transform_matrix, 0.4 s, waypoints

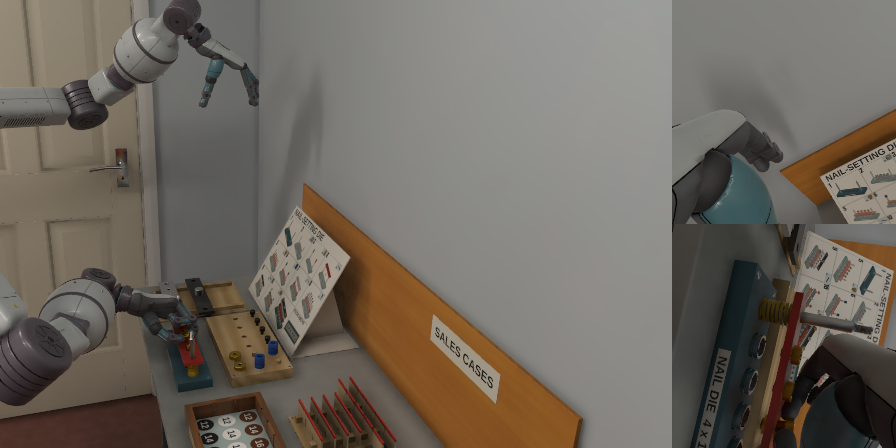R 585 -211 75, 46 -77 -44, 86 51 -1, 4, tips 25 40 133, 27 73 135, 9 56 78. L 800 131 587, 0 0 -100, -100 0 0, 119, tips 22 14 152, 30 -130 154, 6 -130 154. Base. Camera 236 -1608 888, 44 83 -34, 89 -45 5
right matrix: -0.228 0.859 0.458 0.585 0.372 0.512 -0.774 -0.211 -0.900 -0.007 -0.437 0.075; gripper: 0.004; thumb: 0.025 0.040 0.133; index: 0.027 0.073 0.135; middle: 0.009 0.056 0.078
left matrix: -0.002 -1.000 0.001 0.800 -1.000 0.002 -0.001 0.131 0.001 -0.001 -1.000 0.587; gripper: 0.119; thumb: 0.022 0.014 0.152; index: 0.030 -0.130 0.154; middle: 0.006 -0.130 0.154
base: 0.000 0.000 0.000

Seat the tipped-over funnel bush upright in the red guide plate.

right matrix: -0.228 0.859 0.458 0.586 0.372 0.512 -0.775 -0.211 -0.900 -0.006 -0.436 0.075; gripper: 0.000; thumb: 0.026 0.047 0.130; index: 0.028 0.067 0.133
